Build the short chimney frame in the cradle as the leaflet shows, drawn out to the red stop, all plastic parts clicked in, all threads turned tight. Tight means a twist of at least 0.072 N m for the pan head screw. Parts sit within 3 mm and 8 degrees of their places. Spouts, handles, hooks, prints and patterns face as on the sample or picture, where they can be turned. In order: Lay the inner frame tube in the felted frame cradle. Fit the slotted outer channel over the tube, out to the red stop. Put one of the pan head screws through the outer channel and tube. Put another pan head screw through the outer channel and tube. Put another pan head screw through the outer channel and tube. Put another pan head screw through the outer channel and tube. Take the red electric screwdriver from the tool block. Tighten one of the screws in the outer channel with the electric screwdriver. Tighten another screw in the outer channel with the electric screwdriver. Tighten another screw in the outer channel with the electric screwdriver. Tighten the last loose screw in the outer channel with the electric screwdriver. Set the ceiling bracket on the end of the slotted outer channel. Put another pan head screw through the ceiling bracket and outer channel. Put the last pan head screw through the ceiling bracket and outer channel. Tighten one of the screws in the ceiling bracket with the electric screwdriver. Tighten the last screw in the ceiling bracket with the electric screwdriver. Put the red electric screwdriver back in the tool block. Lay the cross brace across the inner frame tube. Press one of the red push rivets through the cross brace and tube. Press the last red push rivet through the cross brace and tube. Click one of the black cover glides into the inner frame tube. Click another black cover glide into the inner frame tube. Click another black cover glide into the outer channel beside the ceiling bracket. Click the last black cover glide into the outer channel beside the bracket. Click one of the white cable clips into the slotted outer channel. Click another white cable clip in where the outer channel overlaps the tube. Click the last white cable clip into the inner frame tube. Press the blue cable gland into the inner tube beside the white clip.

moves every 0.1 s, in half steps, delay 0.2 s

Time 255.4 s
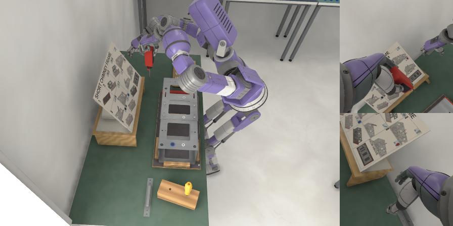C551 R453751569483598510412489453069t515504624i524589626m506587625r490540566e533733624 L478702509498600500597502478036t517480624i524429625m507429625r490457555e527675435

R466526538494512505500t500511500i500488500m500488500
R464528538494512505500t500510500i500488500m500488500
R466528538492512505500t500509500i500487500m500489500 Lt502458483i497522493
R465528536492510505500t500509500i500494500m500495500
R465528536492510505500t500503500i500495500m500497500
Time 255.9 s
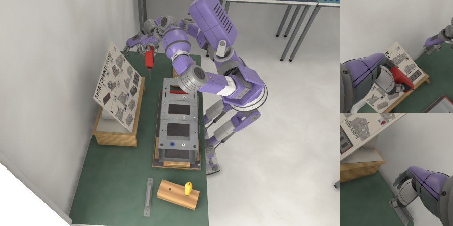C551 R442759581480598505408483465029t515523624i524568626m506567625r490540566e535735625 L478702509498600500597502478036t519480624i524428626m507430625r490457555e527675435

R465528536492512505500t500503500
R466528538494512505500t500502499i500497499
R466526538494512505500t501513497i499493498m500494498r500500498
R466524538494514505500t500501500i500499500m500499500r500500501
R464524538496514504500t501508498i499496499m500496498r500500499
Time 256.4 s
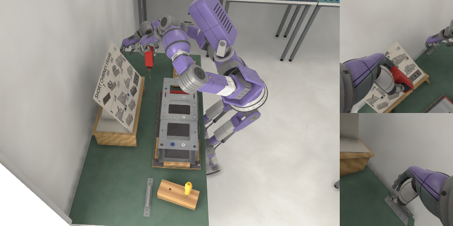C551 R433766590477597501406478475019t515529624i524563625m506564625r490540566e534740623 L478702509498600500597502478036t518480624i523428625m507430625r490457555e527675435

R466524538496514504500t499495502i501504501m500503501r500500501
R466522540496514504500m500502501
R466522540496514504500r500500501 Lt502458483
R466524540498514504500i500501500
R468524537498514504500
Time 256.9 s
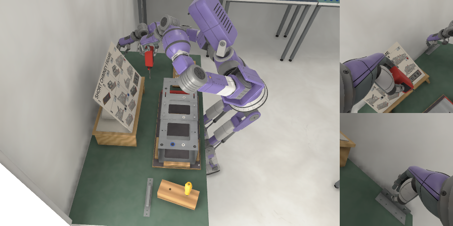C551 R423773601474597500404474489016t515531624i524563625m506563625r490540566e531745618 L478702509498600500597502478036t518480624i523428625m507430625r490457555e527675435

R469526535498514504500
R471528533498512504500
R475528531498510504500
R480528522498508504500
R485524516498506502500
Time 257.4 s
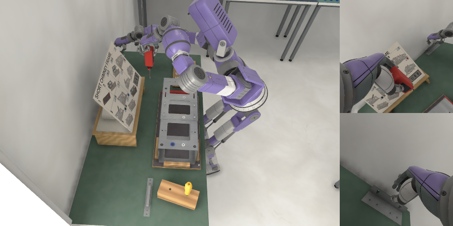C551 R414780611471596501404471501018t515530625i524563625m506563625r490540566e525748613 L478702509498600500597502478036t516479624i523429625m507429625r490457555e527675435

R491520511500504500500
R495518507500504502500
hold
hold
hold
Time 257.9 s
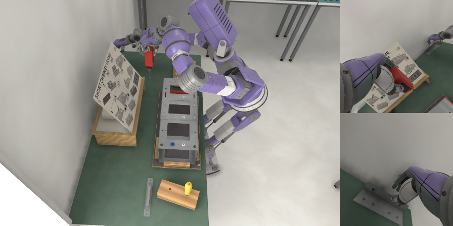C551 R411786614469595501405469506018t515530625i524563625m506563625r490540566e523750610 L478702509498600500597502478036t516479624i523429625m507429625r490457555e527675435

Lt502459483i498521493
hold
hold
R493516495501498506500
R489532491501498510500
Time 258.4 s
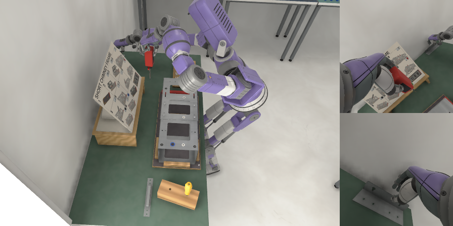C551 R411786614469595501405469506018t515530625i524563625m506563625r490540566e523750610 L478702509498600500597502478036t515479624i523429625m507429625r490457555e527675435

R493540493
R498538498500500504500
R500530500
R500522500
R500512500
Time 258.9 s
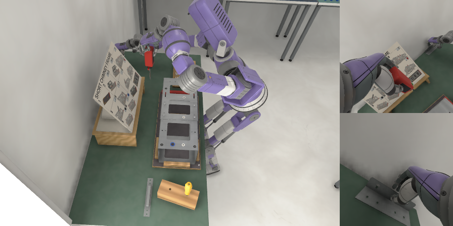C551 R409794613464593501407464505018t515530625i524563625m506563625r490540566e523754607 L478702509498600500597502478036t514479624i523429625m507429625r490457555e527675435

hold
hold
hold
Lt505459484
Rt500504500i500498500m500497500
Rt500507500i500496500m500495500
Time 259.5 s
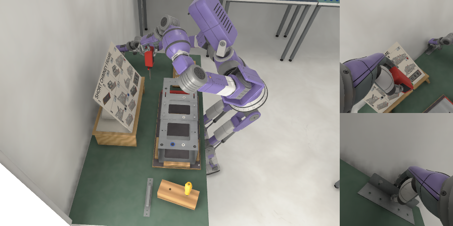C551 R409797613464593501407464505018t515530625i524563625m506563625r490540566e523754606 L478702509498600500597502478036t515479624i523429625m507429625r490457555e527675435

Ri500496500m500495500
Rt500506500i500495500m500495500
Rt500506500i500495500m500495500
Rt500506500i500495500m500495500
Ri500495500m500495500
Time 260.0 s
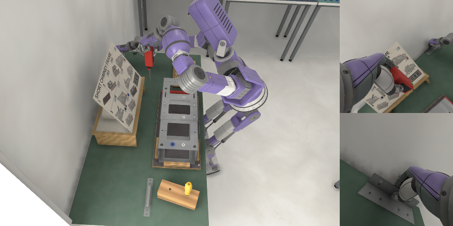C551 R409797613464593501407464505003t515539625i524557625m506556625r490540566e523754606 L478702509498600500597502478036t515480624i523429625m507429625r490457555e527675435

Rt500502499i500495500m500500499
Rt501510496i499496498m500495497
Rt503526488i497490495m499489493r500500497
Rt506539478i495483491m498482490
R500496500t506540476i495481490m498480488r500500497
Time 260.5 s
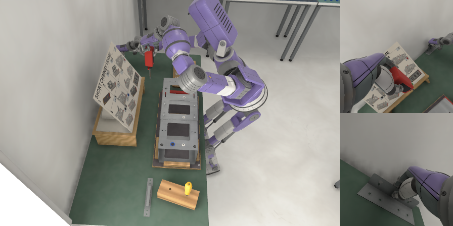C551 R409797613464593501407464505000t515541624i524554625m507554625r490540565e523754606 L478702509498600500597502478036t515480624i523429625m507429625r490457555e527675435

R500486500t506538477r500500497
R500476500t506537478
R502466502r500500497
R504458502t506538477i495483491r500501497
R506458501
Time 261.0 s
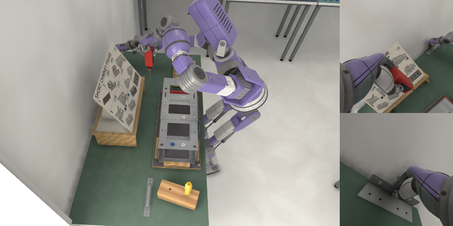C551 R409792613464593501407464505000t514542624i525552624m506553625r490540561e524753608 L478702509498600500597502478036t515480624i523429625m507429625r490457555e527675435

R506462501r500501497
R504478500
Ri499481491m499483490r500501498
hold
R500498500
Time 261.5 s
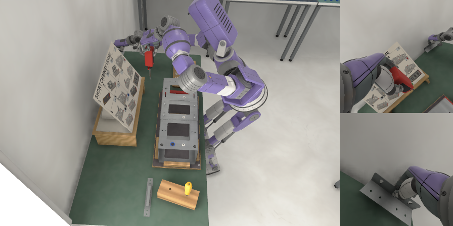C551 R410785613464593501407464505000t514542624i521554625m506552624r490542556e525751610 L478702509498600500597502478036t515480624i523429625m507429625r490457555e527675435

R500498500
Lt505458484m498520492
hold
hold
R509480485500494500500
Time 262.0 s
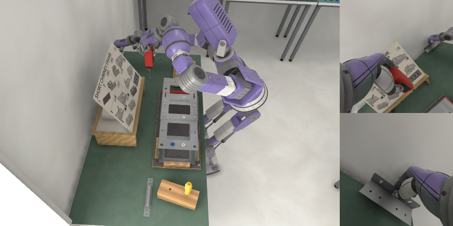C551 R410785613464593501407464505000t514542624i522554625m506552624r490542556e525751610 L478702509498600500597502478036t516479624i523429625m505429625r490457555e527675435

R517462466500488498500
R522464443500482498500
R525476427500476498500
R512482438500478498500
R494484460500486498500
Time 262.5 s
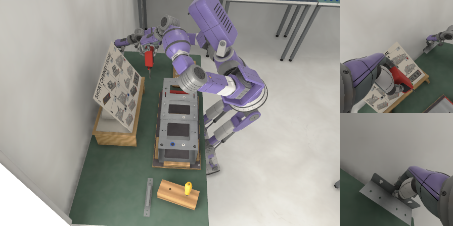C551 R415779601465594497407465493000t514542624i522554625m506552624r490542556e528750613 L478702509498600500597502478036t516479624i523428625m504429625r490457555e527675435

R492490479
R497496494500498498500
hold
hold
hold
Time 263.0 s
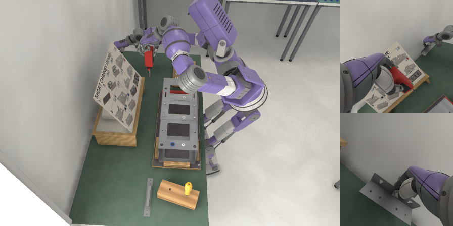C551 R414777596467594495407467486000t514542624i522554625m506552624r490542556e526749612 L478702509498600500597502478036t516479624i523428625m504429625r490457555e527675435

B499502497
Lt503459484i499521494m501519492 B496506491
B493511484
Rt505538477r500501500 B491515478
B489518472
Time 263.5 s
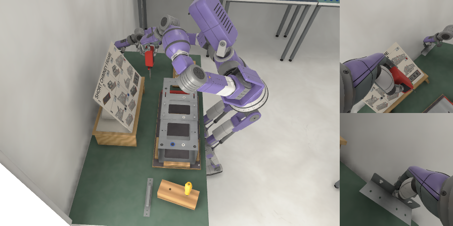C551 R418777599467594496406467489000t514542624i522554625m506552624r490542556e530749612 L479702510498600500597502475036t515479624i524429625m506429625r490457555e527675435

B486522466
B484526461
B483529457
B482531453
B480533449
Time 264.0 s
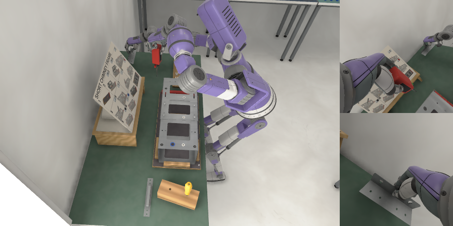C551 R442777611466594500406466502000t514542624i522554625m506553624r490543556e554749609 L490702515498600500593502462036t515479624i524429625m506429625r490457555e527675434

B479535446
B478538443
B478538443
B478538442
B477539441
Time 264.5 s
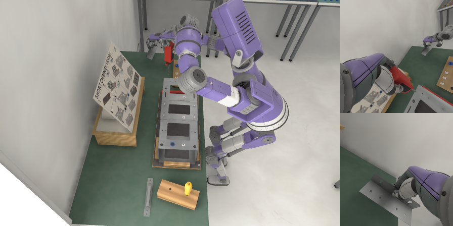C551 R480776623467594507408466521000t514542624i522554625m506552624r490543556e589749598 L508701519498600500583502444036t515479624i524429625m506429625r490457555e527675432

B478538444
Lt505459484 B478538443
B479535447
B480534449
Rt504538478 B481532452
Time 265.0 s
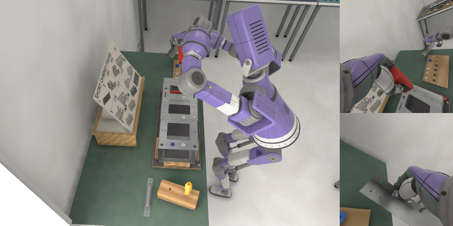C551 R521776627469594514415466540000t514542624i522554625m506552624r490543556e623749579 L526702519498600501569502427036t515479624i524429625m506429625r490457555e526675430

B483529456
B485525462
B487521467
B489517473
B491514478
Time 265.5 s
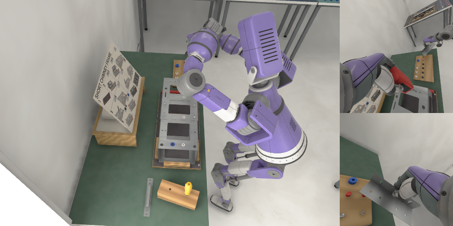C551 R554777624472594519423466554000t514542624i522553625m506552624r490543556e644749560 L540702517498600501555502417036t515479624i524429625m506429625r490457555e525675430

B494510485
B497506491
hold
hold
hold
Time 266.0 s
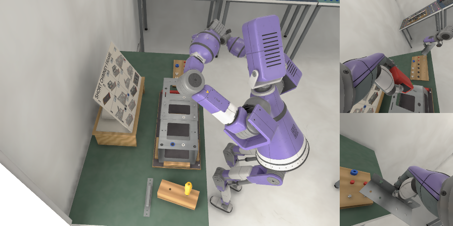C551 R562777623473594520425467558000t514542624i522553625m506552624r490543556e651749554 L543702516498600501552502414036t515479624i524429625m506429625r490457555e524675429

hold
hold
R488482481498500496500 L486484483500504500500
R472464463495498492500 L472470467500506500500t506459484
R450454445493498489500 L454472442500510500500
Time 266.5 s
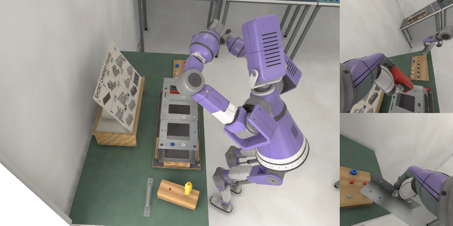C551 R561776621474595519425468558000t514542624i522553625m506552624r490543556e650749554 L542701516498600501551502414036t515479624i524429625m506429625r490457555e524675428

R435454438491496487500 L442484427500512500500
R422450446491496489500 L434492422500514500500e471526416
R417448454491498491500 L434494422500516498500e478526418
R424452447493506491500 L434490422500516498500
R435456432493514491500 L434488422500518500500
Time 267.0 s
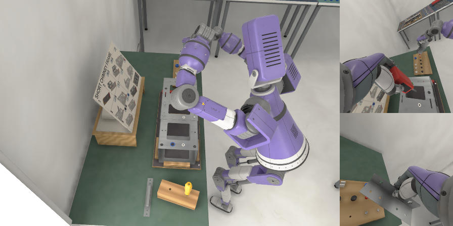C551 R543763607484598511421480558000t514542624i522553625m506552624r490543556e633745556 L527697497499600502540502409036t517480624i524429625m506429625r490457555e517681408

R449464415495522494500 L434484424500522500500
R462472405496528496500 L434478426500524500500
R472478400496534496500 L434472426498526500500
R478482400496534496500 L434470428498526500500e505506465
R479484396496536496500 L436470426500524502500
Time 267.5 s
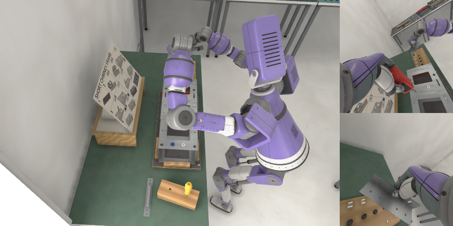C551 R530754584491599509435487575000t514542624i522553625m506553624r490543556e617745552 L508692476500600502520502402036t517480624i524429625m506429625r490457555e515689392

R484488397498534496500t503538478m499484491 L442472425500522502500
R490490417498528496500 L456480438498514500500t503459484
R491494435498522498500 L469486453498508500500
R492494442498518498500e467482487 L478488462
R490492443496518498500e484428524 L480490466500504500500
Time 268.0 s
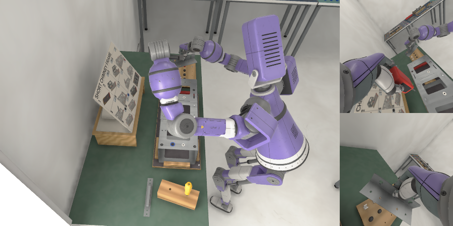C551 R526751560495599509459490591000t513542624i521553625m505553625r490543556e602746544 L494686459500600502504502400036t516480624i524429625m506429625r490457555e515689387

R491492435496522498500e488380539 L485492467
R495496430496528498500e478368522 L487494471
R494496422496530498500e463378496 L490496479
R491496412494532499500e449390471
R492502420496530498500e450420459
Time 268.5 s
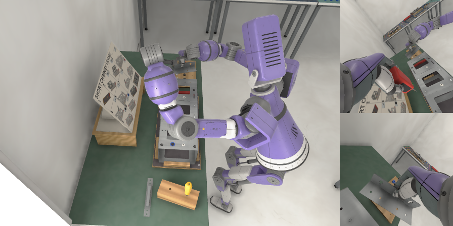C551 R524750540498600507480492598000t513542624i521553625m505553625r490543556e595719548 L490684451500600502502502400036t516480624i524429625m506429625r490457555e516689384

R494506444498522500500e462454464 L500496500
R497510466498514500500e477478476
R499506486
R500500496498500500500
hold
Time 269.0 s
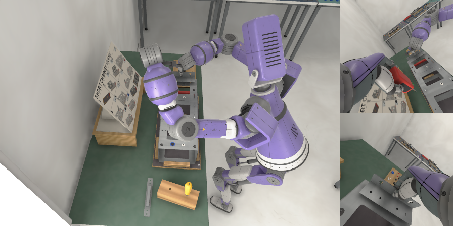C551 R522752527499600506498494600000t513542624i521553625m505553625r490543556e586707540 L489684450500600502502502400036t516480624i524429625m506429625r490457555e516689384

hold
hold
R498504500498502500500
R498510502496504500500e498496498
R498508502e498492498
R500504500e500486498
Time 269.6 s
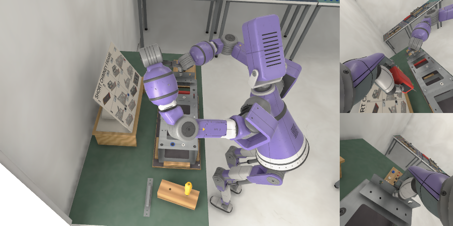C551 R522753527499600504499496600000t513542624i521553625m505553625r490543556e586707540 L489685450500600502502502400036t516480624i524429625m506429625r490457555e516689384

R502504498e500486498
R502506500e502490500
R500510500e498496498
R500506500e500488498
R500504500
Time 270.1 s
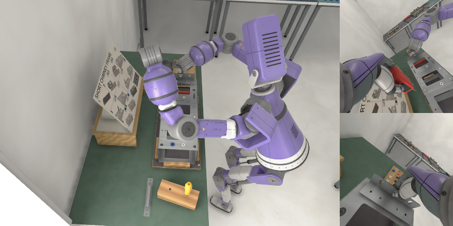C551 R522755527499600504499496600000t513542624i521553625m505553625r490543556e586704540 L489684450500600502502502400036t516480624i524429625m506429625r490457555e516689384

R500498500
hold
R502500500500502500500
hold
R500498500
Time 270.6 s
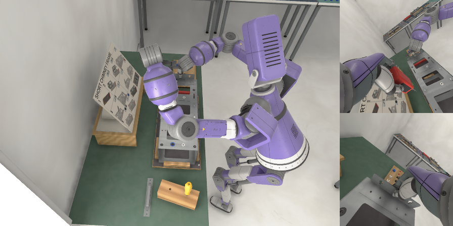C551 R522756527499600504500496600000t513542624i521553625m505553625r490543556e586704540 L489685450500600502502502400036t516480624i524429625m506429625r490457555e516689384

R500500500t501529485i498485493m500488494
Rt500510496i500495498m500496498
Rt500499500i501500500m500501500
Rt501499500i502501500
Rt500499500i500502500m500502500
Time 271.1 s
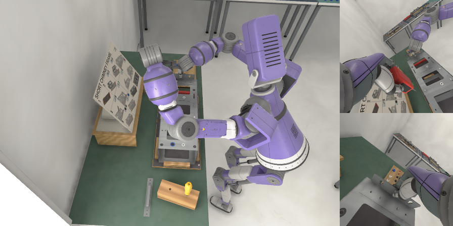C551 R522756527499600504500496600000t513541624i521554625m505554625r490543556e586704540 L489685450500600502502502400036t516480624i524429625m506429625r490457555e516689384

Rt500499500i500502500m500502500
Rt500494499i500506500m500506500r500499501
Rt501490499i501509500m501509500r500499505
Rt502492500i501507500m501506500r500497507
Ri502502500r500498507
Rr500499505
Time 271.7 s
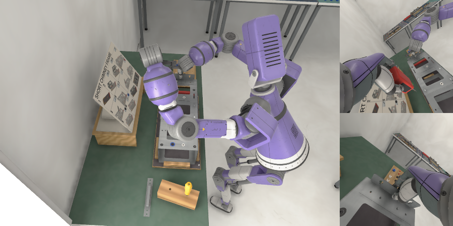C551 R522756527499600504500496600016t514532624i522563625m505563625r490542560e586704540 L489685450500600502502502400036t516480624i524429625m506429625r490457555e516689384

Ri501499500
hold
Rr500500501 Lt502459484
hold
R500496500m501501500
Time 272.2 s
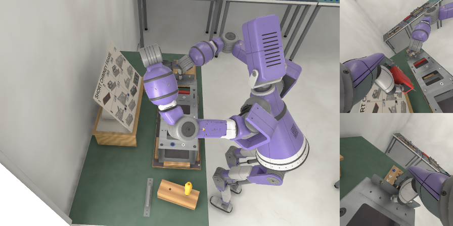C551 R522756527499600504500496600017t515530624i524563625m506563625r490540565e586704540 L489685450500600502502502400036t516480624i524429625m506429625r490457555e516689384

R500482500e502480498
R500468500e501460494
R500460500e505452491
R500460498e505452489
R500462498e505454487
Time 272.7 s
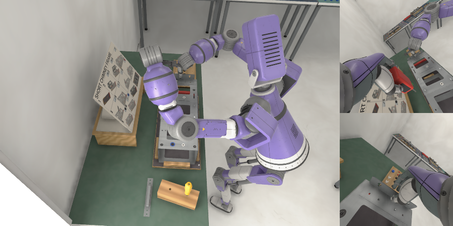C551 R522750527499600504500496600018t515530624i524563625m507564625r490540566e587697538 L489685450500600502502502400036t514479624i524429625m506429625r490457555e516689384

R500464500e507458489 Lt505459484m499520491
R500480500e503478494
R500494500e502492498
hold
hold
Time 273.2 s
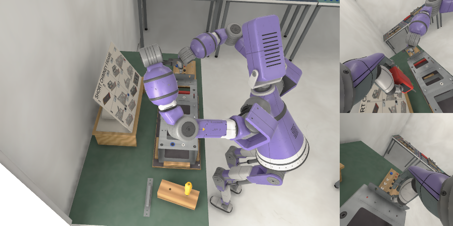C551 R522744527499600504500496600018t515530624i524563625m507564625r490540566e588688536 L489684450500600502502502400036t515479624i524429625m506429625r490457555e516689384

Ri500501500
Rt500496501i500507502m499496498
Rt500483502i498521503m498485486
Rt500468501i496533501m499478467
Rt500464498i493534497m500487460
Rt500473497m501497467
Ri495510497m501501482
